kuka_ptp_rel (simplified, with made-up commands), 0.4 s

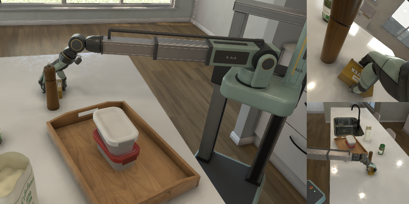R joints 55 91 213 199 10 -55 -16, 603 -731 25, 0 1 -100, 74 -67 0, 63, tips 16 9 125, 21 92 128, 4 83 126, -13 84 122. Torso joints 651. Camera 1397 143 722, -76 -37 -54, -49 87 10

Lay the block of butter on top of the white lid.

PTP_REL {A1 0.07, A2 1.61, A3 -1.2, A4 -1.1, A5 -0.13, A6 -1.58, A7 0.25}
GRIP(47.0)
SET_thumb({thumb_x 0.2, thumb_y 0.9, thumb_z -0.1})
SET_index({index_x -0.1, index_y -2.3, index_z -0.1})
SET_ring({ring_x 0.0, ring_y -2.3, ring_z 0.0})
